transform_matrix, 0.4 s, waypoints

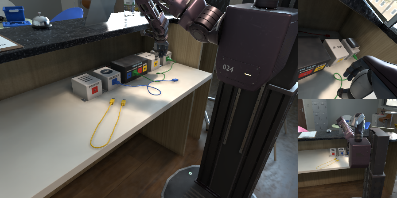R -57 -489 881, 4 -5 -100, -86 -52 -1, 27, tips 13 20 104, 18 59 105, 3 59 106, -11 59 102, -23 61 92. Base. Camera 741 229 1257, -62 -59 -51, -71 71 4
matrix: 0.517 -0.855 0.038 -0.057 -0.853 -0.519 -0.053 -0.489 0.065 -0.005 -0.998 0.881; gripper: 0.027; thumb: 0.013 0.020 0.104; index: 0.018 0.059 0.105; middle: 0.003 0.059 0.106; ring: -0.011 0.059 0.102; little: -0.023 0.061 0.092
base: 0.000 0.000 0.000

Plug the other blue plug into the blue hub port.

matrix: 0.044 -0.999 0.007 -0.067 -0.996 -0.044 -0.072 -0.480 0.073 -0.004 -0.997 0.871; gripper: 0.028; middle: 0.003 0.058 0.106; little: -0.023 0.060 0.092
base: 0.001 0.001 0.000
